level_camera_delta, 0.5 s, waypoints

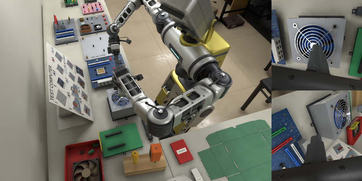R -112 856 831, 11 70 -70, 11 -71 -70, 0. L -65 843 623, 0 97 23, 6 23 -97, 0. Base. Camera 996, 0 80 60, 100 1 0

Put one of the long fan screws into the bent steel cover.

R483496461500485501500 L581548430473474497516 B500500500
